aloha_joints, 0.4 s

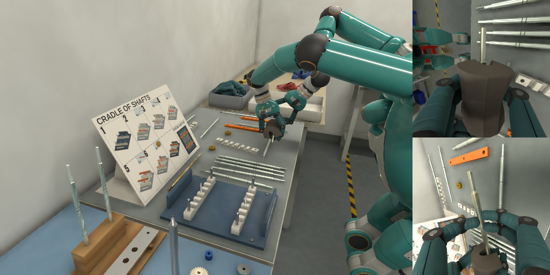R joints 132 51 -121 130 49 -60 -57, 487 -104 129, 61 2 -80, -80 1 -61, 3, tips 0 -11 129, 12 8 130, -12 11 131. L joints 124 27 -117 69 -36 77 46, 464 11 104, -40 0 -92, 92 0 -40, 4, tips 0 12 145, 12 -10 146, -12 -9 146. Torso joints 439. Base. Camera 370 991 554, 33 -84 -43, -93 -37 1
[2.163, 0.471, -2.043, 1.199, -0.632, 1.336, 0.809, 0.03, 0.000, 0.012, 0.145, 0.012, -0.010, 0.146, -0.012, -0.009, 0.146, 2.305, 0.895, -2.118, 2.274, 0.858, -1.048, -0.998, 0.02, 0.000, -0.011, 0.129, 0.012, 0.008, 0.130, -0.012, 0.011, 0.131, 0.439, 0.000, 0.000, 0.000]

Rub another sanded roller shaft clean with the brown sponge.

[2.173, 0.479, -2.140, 1.167, -0.513, 1.385, 0.697, 0.00, 0.000, 0.011, 0.145, 0.012, -0.009, 0.146, -0.012, -0.008, 0.145, 2.273, 0.873, -2.119, 2.312, 0.732, -1.141, -0.899, 0.00, 0.000, 0.006, 0.117, 0.012, -0.005, 0.122, -0.012, -0.007, 0.119, 0.439, 0.000, 0.000, 0.000]
